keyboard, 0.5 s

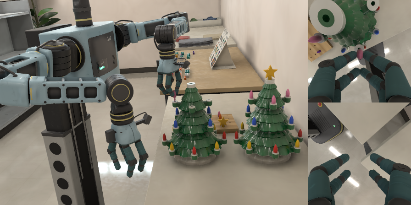R -108 443 750, 0 100 0, 66 0 -75, 38, tips 18 -27 131, 19 27 131, -19 27 131, -19 -27 131. L 30 373 1161, 0 100 0, -59 0 -81, 9, tips 19 13 130, 19 -12 131, -19 -6 129, -19 8 129. Base. Camera 1406, -3 33 94, 100 9 0

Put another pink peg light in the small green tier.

L> f15 x9 thumb 0 -1 -1 index 0 2 -2 middle 0 2 -1 ring 0 -2 -1
